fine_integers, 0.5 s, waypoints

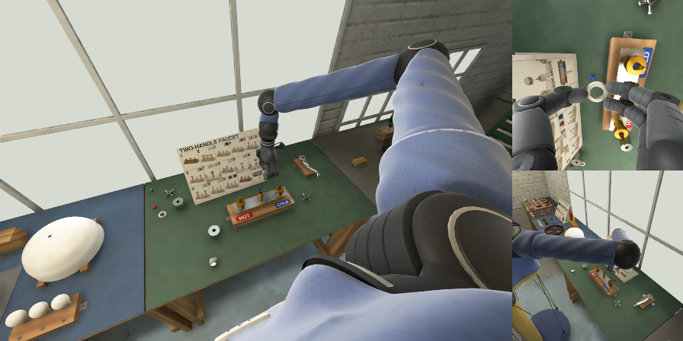R 643 -470 157, 1 0 -100, -98 22 -1, 24, tips 0 -26 159, 15 21 160, -15 20 161. Base. Camera 123 -56 845, 58 -40 -71, -57 -82 0
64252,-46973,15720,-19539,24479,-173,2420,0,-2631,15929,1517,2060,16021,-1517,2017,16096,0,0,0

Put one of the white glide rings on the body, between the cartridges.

58523,-37000,13993,-19581,24502,19,958,0,-2140,15722,1517,1826,15916,-1517,1645,15971,-3,2,-1
